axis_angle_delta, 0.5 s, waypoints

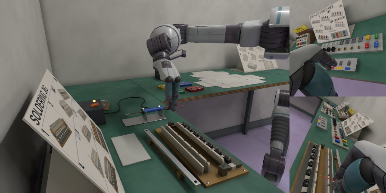R 632 -489 919, 13 11 -99, 81 56 17, 0, tips 21 49 154, 25 67 156, 9 54 88. L 718 -23 1033, 0 0 -100, -100 0 0, 119, tips 22 14 152, 30 -130 154, 6 -130 154. Camera 1232 -228 1174, -80 -50 -32, -52 85 -3

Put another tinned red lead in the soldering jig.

right position: 0.9 3.2 -4.7; rotation: 0.07 0.02 1.00 7.0; thumb: 0.1 0.3 -0.1; index: 0.1 -0.4 -0.1; middle: 0.0 0.0 0.0
left position: 0.0 0.0 0.0
